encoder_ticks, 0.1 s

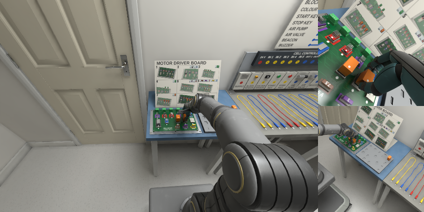R joints 0 -3 -7 119 8 28 -10, 474 -26 58, -2 3 -100, 100 -5 -2, 22, tips 14 21 104, 21 55 106, 5 56 105. Torso joints 370. Base. Camera 22 154 549, 74 -5 -67, -6 -100 0
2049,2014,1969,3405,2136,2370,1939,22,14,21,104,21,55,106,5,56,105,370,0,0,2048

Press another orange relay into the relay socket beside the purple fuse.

2049,2025,1968,3417,2143,2350,1932,7,17,50,92,17,38,99,4,43,100,370,0,0,2048
